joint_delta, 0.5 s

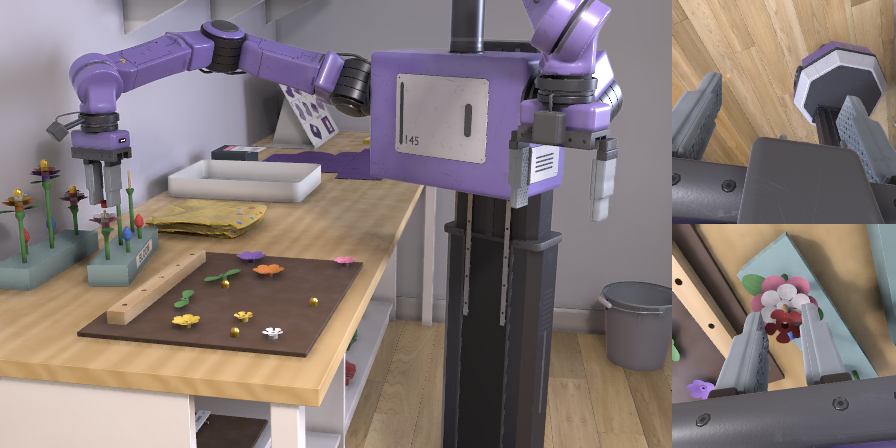R joints 122 54 49 77 82 97 -31, 568 -414 154, 0 0 -100, 28 -96 0, 28. L joints 155 -13 -36 103 49 -78 -20, 455 402 254, 0 0 -100, 0 -100 0, 94. Torso joints 711. Base. Camera 1353 844 484, -72 -64 -26, -67 75 0

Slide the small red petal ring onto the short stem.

R488500502498502487505499
